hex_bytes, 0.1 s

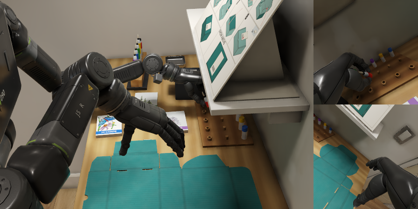R -39 545 680, 0 100 0, 100 0 9, 96, tips 15 -12 123, 21 106 124, 4 106 125, -13 107 122, -28 104 102. L 134 736 1158, 44 88 -18, -89 45 4, 11, tips 15 -33 124, 24 -59 125, 6 -58 125, -10 -41 59, -21 -41 54. Base. Camera 807, -3 54 84, 100 5 0

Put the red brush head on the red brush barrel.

80080080080080080000080080080080080080080080080080080080080080080076D81E7968147E4731FFF800800800800800800800800800800800800800800800800800800
